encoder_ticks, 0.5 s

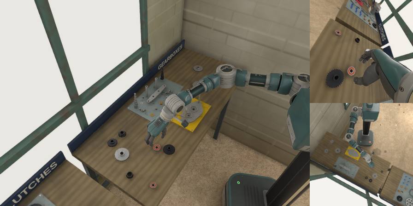R joints 83 14 -87 61 79 -51 3, 698 69 80, 4 -4 -100, 71 71 0, 57, tips 15 10 124, 24 82 125, 6 83 125, -10 40 66, -21 39 60. Torso joints 648. Base. Camera 592 754 1091, 11 -67 -73, -99 -17 0
2996,2208,1057,2746,2944,1467,2081,57,15,10,124,24,82,125,6,83,125,-10,40,66,-21,39,60,648,0,0,2048

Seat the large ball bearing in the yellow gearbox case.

2953,2201,1055,2730,2917,1502,2075,51,15,14,124,24,81,125,6,80,125,-10,40,67,-21,39,60,649,0,0,2048
